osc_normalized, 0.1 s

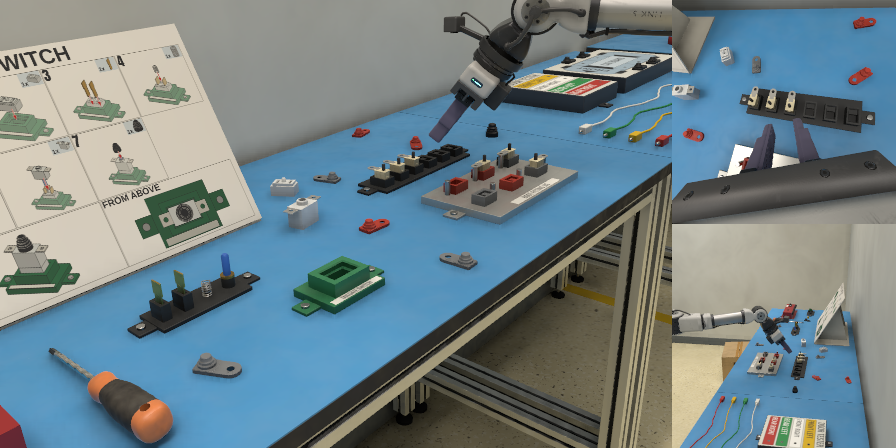R 822 -377 82, 60 -1 -80, -3 -100 -1, 27. Base. Camera 599 644 379, 34 -85 -40, -94 -35 -6

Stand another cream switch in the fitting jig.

[0.040, -0.003, -0.009, -0.007, 0.002, -0.184, 0.52, 0.000, 0.000, 0.000]
